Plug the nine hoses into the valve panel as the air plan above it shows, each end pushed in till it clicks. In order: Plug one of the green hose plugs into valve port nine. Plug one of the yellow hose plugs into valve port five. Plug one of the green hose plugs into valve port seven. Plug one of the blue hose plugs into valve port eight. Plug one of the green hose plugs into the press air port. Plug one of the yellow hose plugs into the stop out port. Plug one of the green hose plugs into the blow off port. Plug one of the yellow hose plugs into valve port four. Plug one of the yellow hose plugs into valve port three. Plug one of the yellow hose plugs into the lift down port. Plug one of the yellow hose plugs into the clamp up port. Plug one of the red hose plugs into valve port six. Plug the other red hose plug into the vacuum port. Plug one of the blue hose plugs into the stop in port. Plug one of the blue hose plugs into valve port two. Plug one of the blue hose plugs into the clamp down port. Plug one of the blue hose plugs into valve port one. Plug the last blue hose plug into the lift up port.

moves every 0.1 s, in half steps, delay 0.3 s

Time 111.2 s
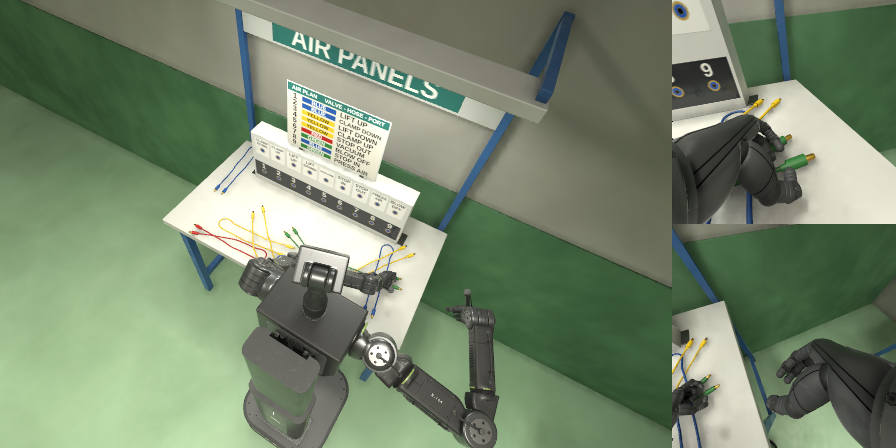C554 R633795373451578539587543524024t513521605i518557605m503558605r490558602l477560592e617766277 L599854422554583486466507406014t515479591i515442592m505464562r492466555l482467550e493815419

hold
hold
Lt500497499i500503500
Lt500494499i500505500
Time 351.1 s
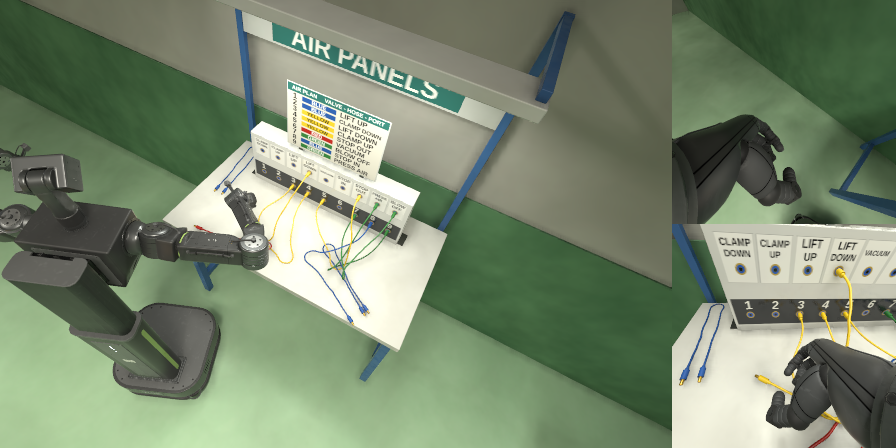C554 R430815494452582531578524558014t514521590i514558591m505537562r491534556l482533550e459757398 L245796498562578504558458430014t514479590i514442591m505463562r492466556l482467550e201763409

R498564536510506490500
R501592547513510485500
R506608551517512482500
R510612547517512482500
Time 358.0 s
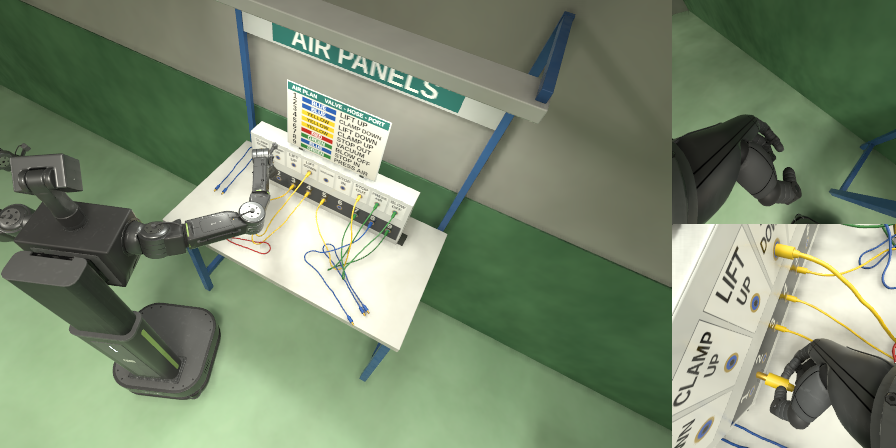C554 R454806540466558574559575469003t514528591i516548592m506538553r492535548l482535543e451767439 L244796498562578504558458430014t514479590i514442591m505463562r492466556l482467550e201763409

hold
hold
R502498501
R505498503
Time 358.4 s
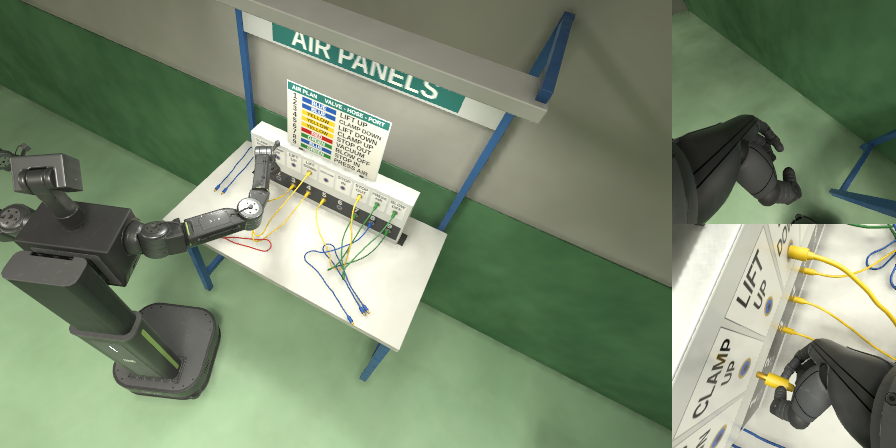C554 R456806543466557575559575469003t514528591i516548592m506538553r492535548l482535543e449768442 L244796498562578504558458430014t514479590i514442591m505463562r492466556l482467550e201763409

R508498507
R507498508
R507498508
R509498509
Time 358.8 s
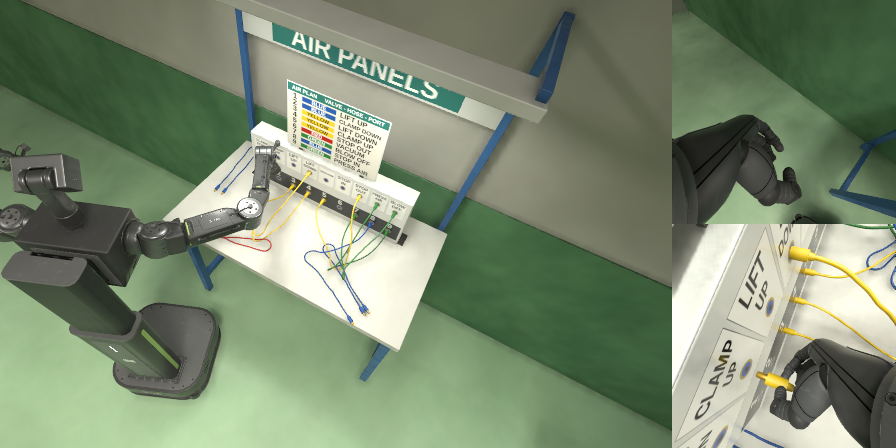C554 R456806544467558575559574469003t514528591i516549592m506538553r492535548l482535543e449768443 L244796498562578504558458430014t514479590i514442591m505463562r492466556l482467550e201763409

R508498511
R508498511
R506498510
R507498508
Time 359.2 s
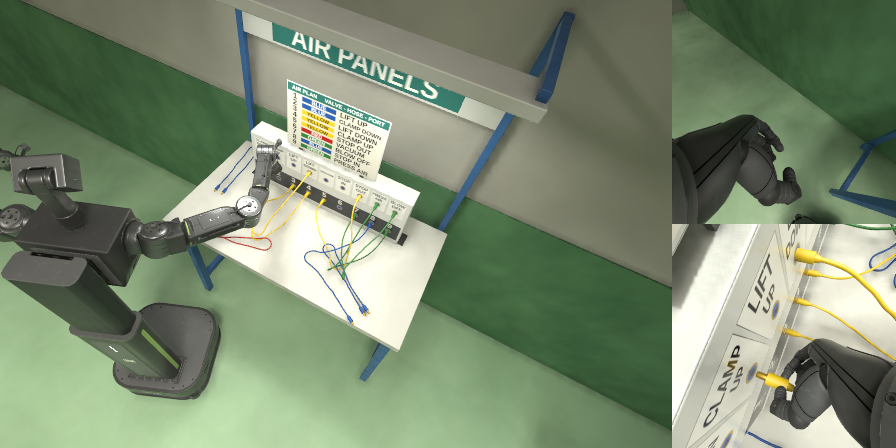C554 R458806545466558575559574469003t514528591i516549592m506538553r492535548l482535543e448768445 L244796498562578504558458430014t514479590i514442591m505463562r492466556l482467550e201763409

hold
R501498498
R499500497
hold
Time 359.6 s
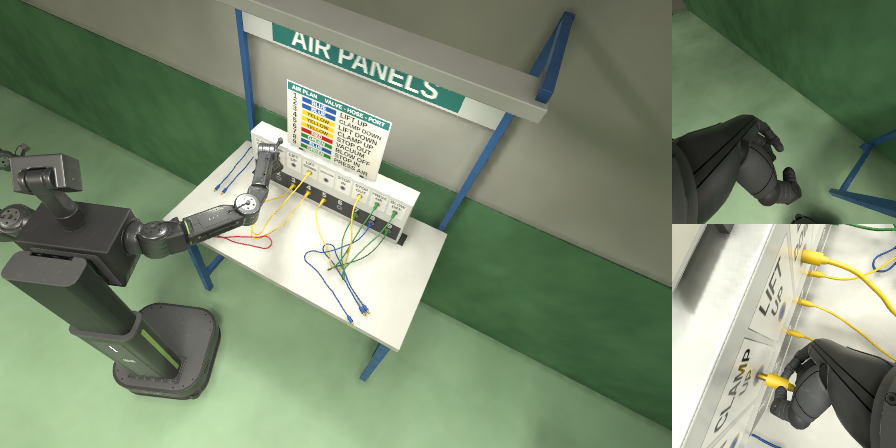C554 R458806547466558575559574469003t514528591i515549592m506538553r492535548l482535543e446768447 L244796497562578504558458430014t514479590i514442591m505463562r492466556l482467550e201763409

hold
hold
hold
hold
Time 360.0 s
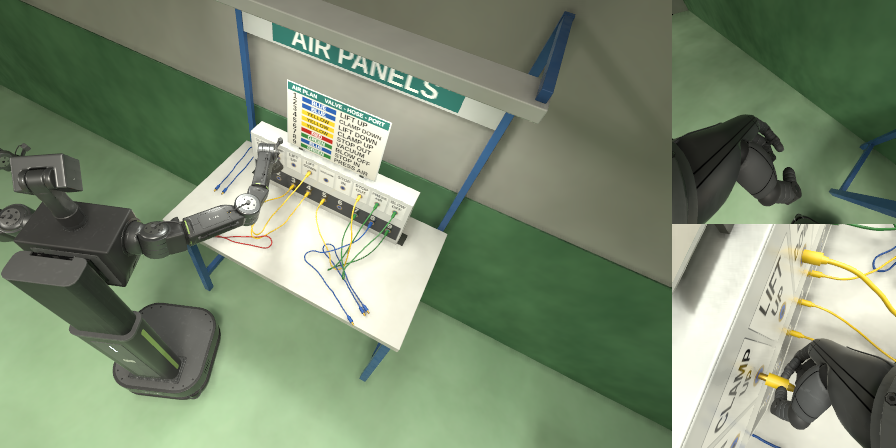C554 R458806547467557575559574469003t514528591i516548592m506538553r492535548l482535543e446768447 L244796498562578504558458430014t514479590i514442591m505463562r492466556l482467550e201763409

R501498498
R503496502
R505494503
R504492505
R506492506
R505494507
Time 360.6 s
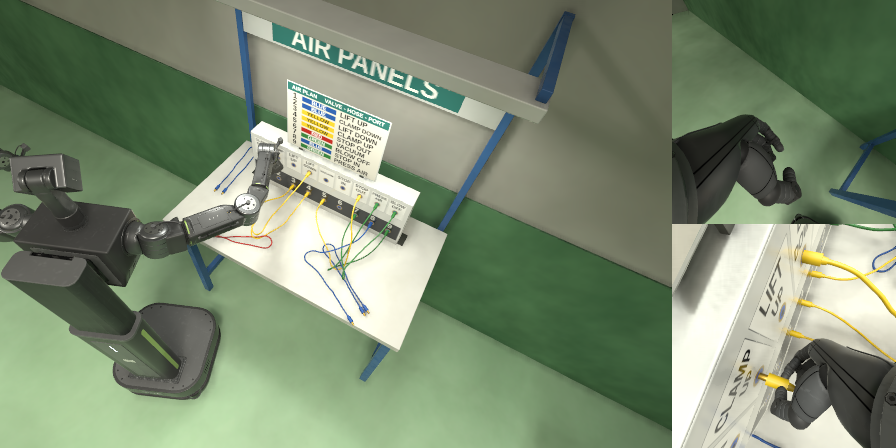C554 R459806547467558575559574469003t514528591i515549592m506538553r492535548l482535543e446768447 L244796497562578504558458430014t514479590i514442591m505463562r492466556l482467550e201763409

R505496507
Rt504523484i505477482r500501499
hold
hold
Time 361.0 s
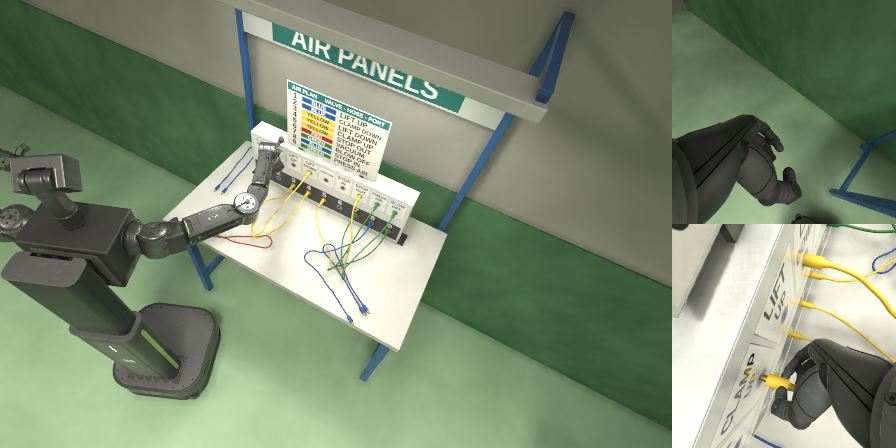C554 R459806548467558575559574469003t513528591i515549592m506538553r492535548l482535543e445767448 L244796497562578504558458430014t514479590i514442591m505463562r492466556l482467550e201763409

hold
R499498502t505521487i505480485m500500501r500500501
R496500500t503511494i502490493m500499504r500499504l500500501
R491500495t502500499i500502498m500500505r500498507l500499504
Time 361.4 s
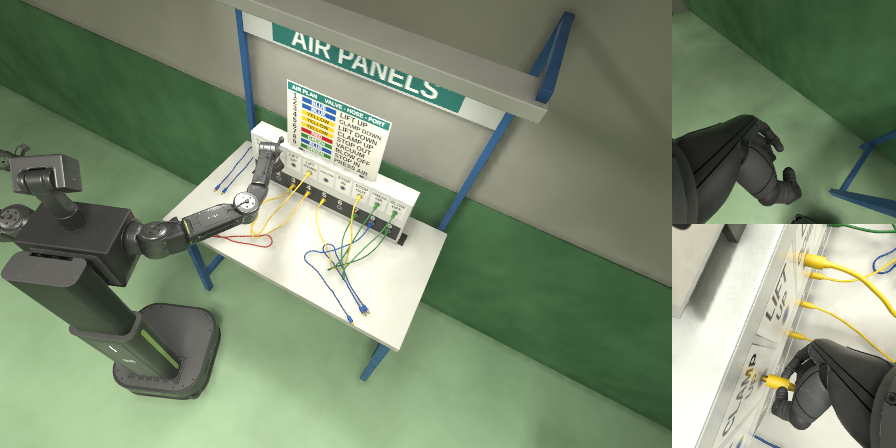C554 R459806548467558575559574469003t513528591i515549593m506538553r492536547l482535543e445767449 L244796497562578504558458430014t514479590i514442591m505463562r492466556l482467550e201763409

R490500490t502497500i500505499m500499507r500499504l501498506
R488500484t501496500i499505500m500499506
R489500482i499504500r500500502
R492500486i500502500l500500501
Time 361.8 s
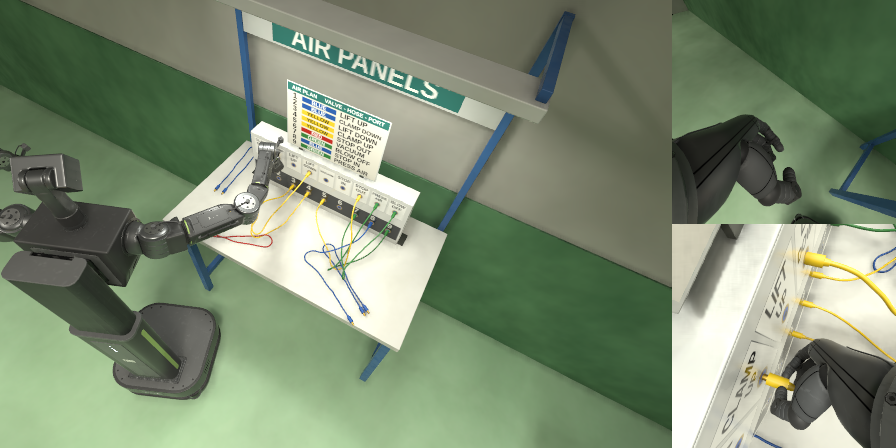C554 R459806548467558575559574469004t514527590i515551592m506537557r492535552l482534546e445768448 L244796498562578504558458430014t514479590i514442591m505463562r492466556l482467550e201763409

R496500491i500499500l500500501
Rt500501500i500499500r500500501
Rt500502500i500498500r500499501
Rt500505500i501495500
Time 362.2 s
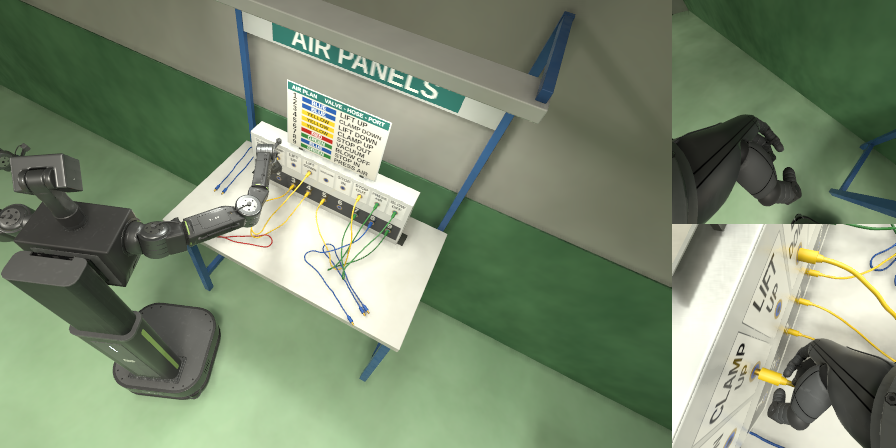C554 R457806546467558575559574469009t515524590i515555592m506536562r492534554l482533549e447768446 L244796497562578504558458430014t514479590i514442591m505463562r492466556l482467550e201763409

Rt500504500
Ri501495500
Ri500495500
Rt500501500i499500500
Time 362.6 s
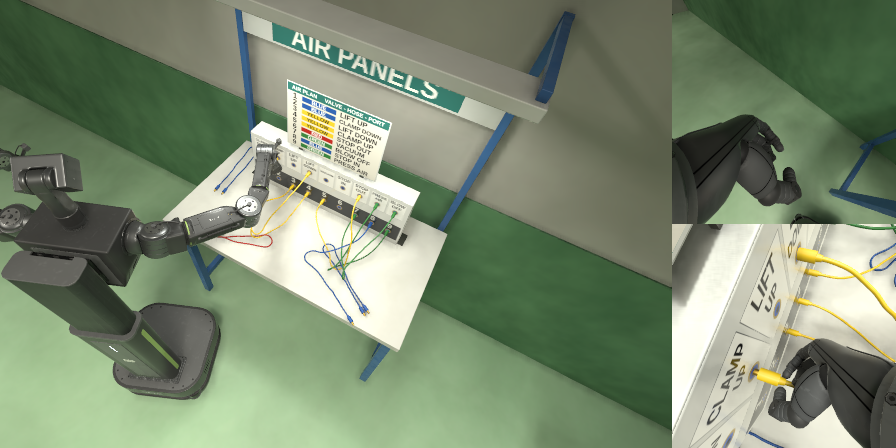C554 R457806546467558575559574469004t515527590i515552592m506536562r492534555l482533550e447768445 L244796498562578504558458430014t514479590i514442591m505463562r492466556l482467550e201763409

Rt500498500i500499499
Rt501505497i502493496m500500499r500500499l500500499
Rt502512493i503486492m500500497r500500498l500500498
Rt502517490i503483488r500500497
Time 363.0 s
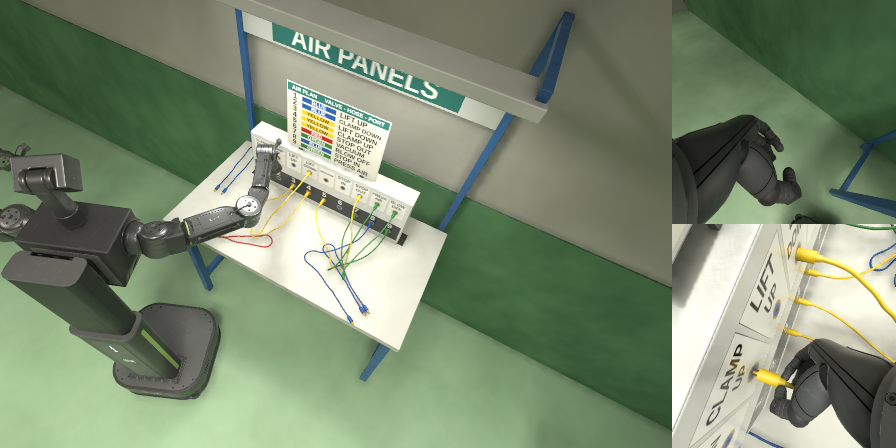C554 R457806546467558575559574469002t515529590i515549592m506536562r492534555l482533550e447768445 L244796498562578504558458430014t514479590i514442591m505463562r492466556l482467550e201763409

Rt502518490i503483489m500500497l501500498
R501498503m500500497r500500498l501500498
R505496507t502515492i503487493r500500498
R507496513t502511494i502490495m500500497r500500498l500500498
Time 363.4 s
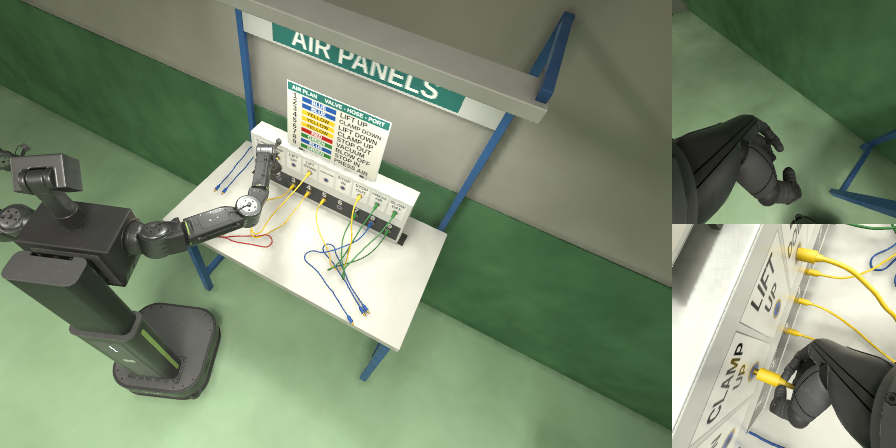C554 R457806546467558575559574469000t515528590i516546591m506536560r492534553l482533548e447768445 L244796498562578504558458430014t514479590i514442591m505463562r492466556l482467550e201763409

R509496517t502513493i502489494r500500498l500500498
R509498521t503515492i503487493m500500497r500500498
R511498522t503516490i503486491r500500498l500500498
R510500519t503518489i503484490m500501498r499501498
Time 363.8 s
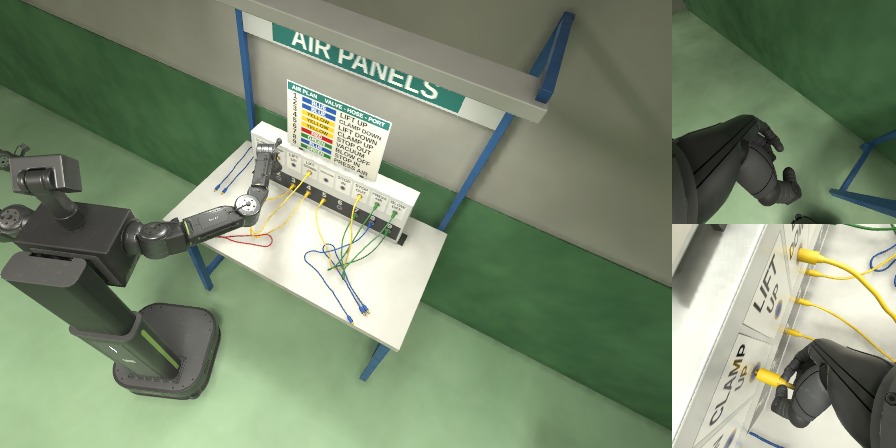C554 R457806546467558574559574469000t514530590i516545590m506536556r492533551l483533546e446768446 L244796497562578504558458430014t514479590i514442591m505463562r492466556l482467550e201763409

Rl500501499
Rm500501499
R508498514r500501499
hold
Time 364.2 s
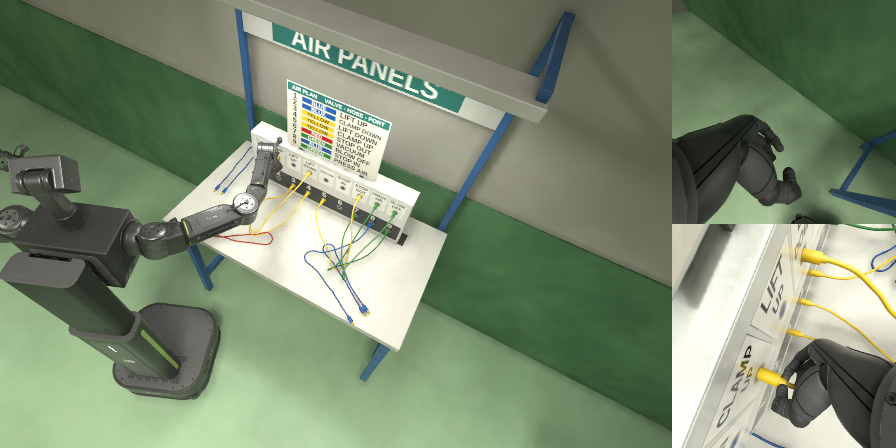C554 R458806548467558574559574469000t514530590i516545590m506537553r492534548l482533544e445768449 L244796497562578504558458430014t514479590i514442591m505463562r492466556l482467550e201763409

hold
R504496505t503515490i503486491m500500501r500501500l500501500
R501496494t502506496i501496497m500499504r500500503l500500502
R503492490t501495499i499508500m500500505r500499507l500499503
R508488486t500490501i498512501m500499507l501498505
R512480475t500490502i498512502m499500505l500499504
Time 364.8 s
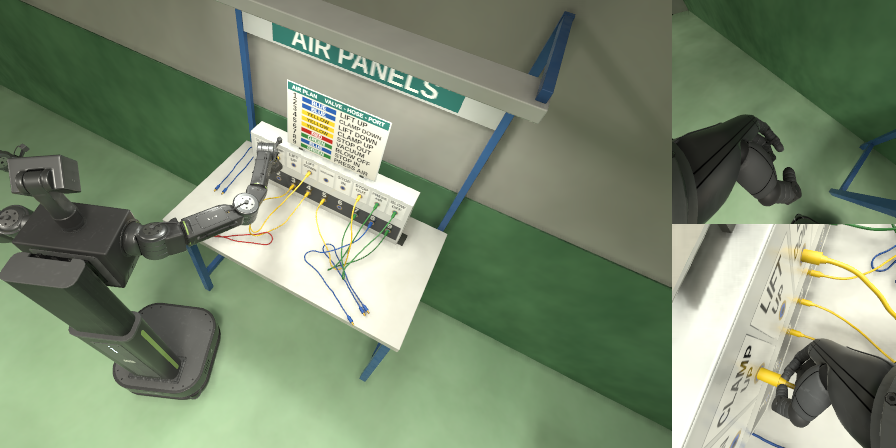C554 R458806547467558575559574469000t514531590i516546590m506537553r492535547l482535543e445768449 L244796497562578504558458430014t514479590i514442591m505463562r492466556l482467550e201763409

R511476460t500492501m499500504r500500502l500500503
R499478437t500498500i500502500
R482482419i500499500r500500501
R458488403498494499500
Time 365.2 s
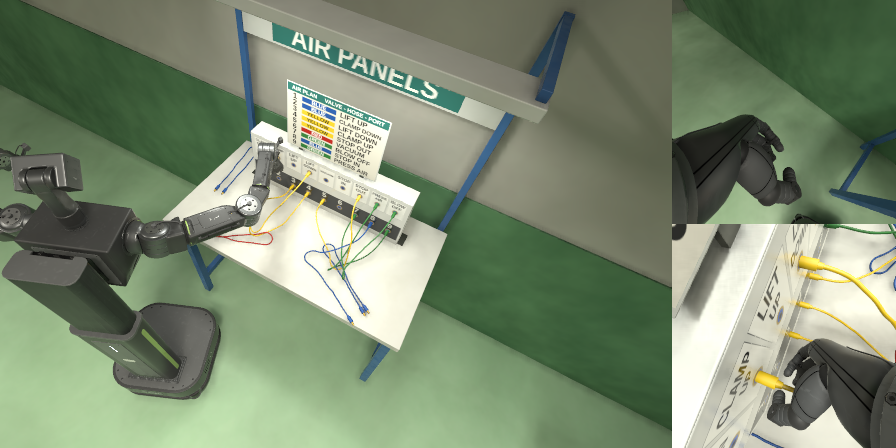C554 R459804545467558575559574469013t514521591i514558592m505536561r492534554l482533549e447767446 L244796498562578504558458430014t514479590i514442591m505463562r492466556l482467550e201763409

R439494399496486495500t500501500
R417502407493472487500
R401512419492456482500
R392524430491444475500
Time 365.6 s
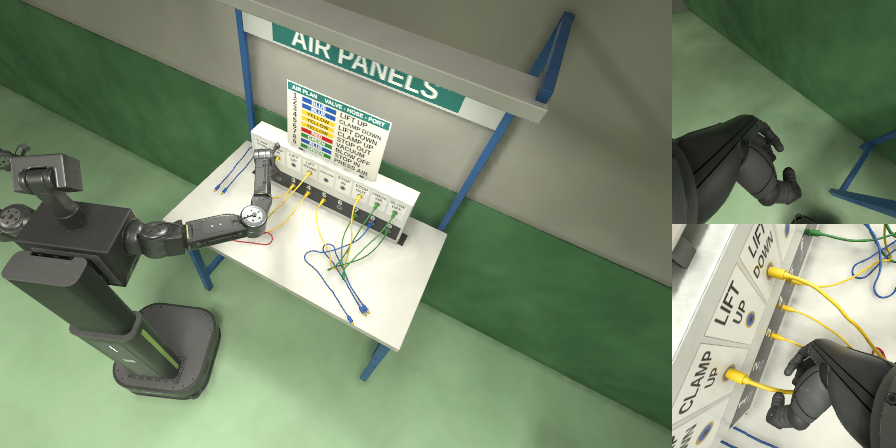C554 R456801532467558574560574470014t514520591i514558592m505537562r492534555l482533550e454766433 L244796498562578504558458430014t514479590i514442591m505463562r492466556l482467550e201763409

R392534439493438471500
R398542445497434469500
R404548446500432468500
R410554445502432467500
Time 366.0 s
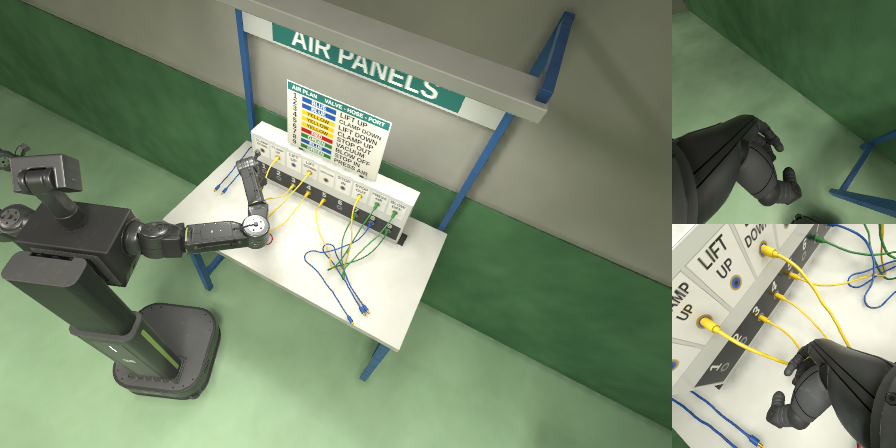C554 R439804518457565563575564484014t514521591i514558592m505537562r492534555l482533550e457764422 L244796497562578504558458430014t514479590i514442591m505463562r492466556l482467550e201763409

R414558445506432469500
R416562446510434469500
R417566447514434471500
R418570445517434473500
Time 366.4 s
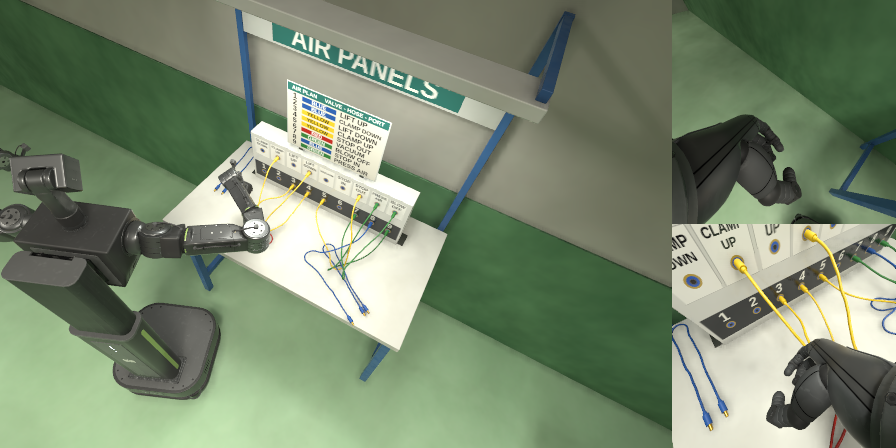C554 R423812509451574545586548516014t514521591i514558592m505537562r492534555l482533550e458765418 L244796498562578504558458430014t514479590i514442591m505463562r492466556l482467550e201763409

R421572444518434476500e501508489
R420576442522434478500e500512491
R420578442523436479500e498524495
R420578442523438483500e495534497
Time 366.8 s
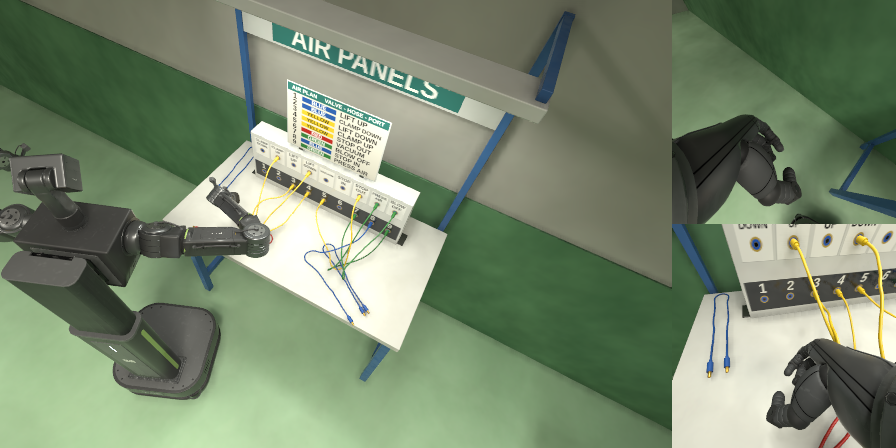C554 R409824499449580532580530552014t514521591i514558592m505537562r492534555l482533550e458767415 L244796498562578504558458430014t514479590i514442591m505463562r492466556l482467550e201763409

R424576444522444485500e494538503
R431568447521452491500
R437560453518460492500
R452546464514470496500
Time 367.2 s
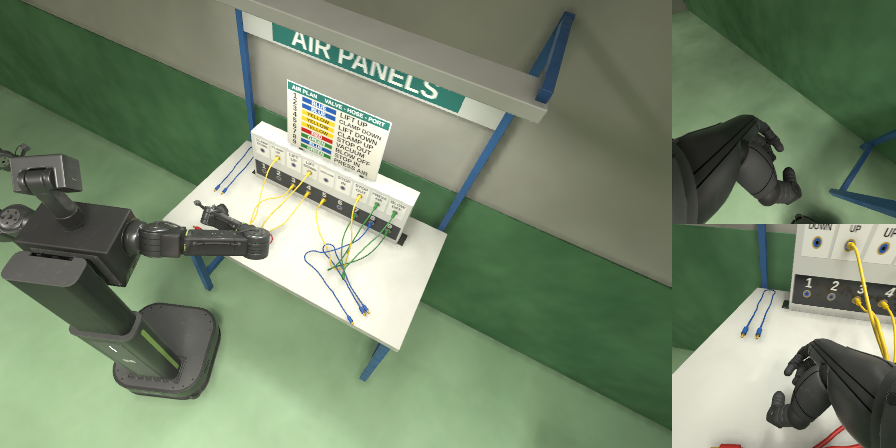C554 R396838490449583524558512581014t514521591i514558592m505537562r492534555l482533550e458771414 L244796498562578504558458430014t514479590i514442591m505463562r492466556l482467550e201763409

R465532473508480498500
R481518485505488498500
hold
hold
